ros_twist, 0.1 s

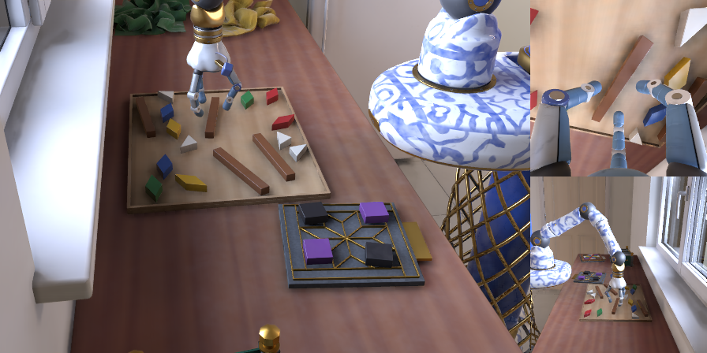R 518 -202 47, 0 1 -100, 98 -19 0, 57, tips 0 -36 146, 32 18 147, -32 18 147. Base. Camera 640 1050 667, -17 -82 -54, -98 18 3

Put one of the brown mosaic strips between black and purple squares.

twist: {linear: {x: 0.001, y: -0.001, z: -0.071}, angular: {x: 0.00, y: 0.00, z: 0.00}}
gripper: {position: 0.050}
thumb: {thumb_x: 0.000, thumb_y: 0.048, thumb_z: 0.005}
index: {index_x: -0.039, index_y: -0.020, index_z: 0.000}
middle: {middle_x: 0.034, middle_y: -0.020, middle_z: 0.000}
cmd_vel: {linear: {x: 0.000, y: 0.000}, angular: {z: 0.00}}
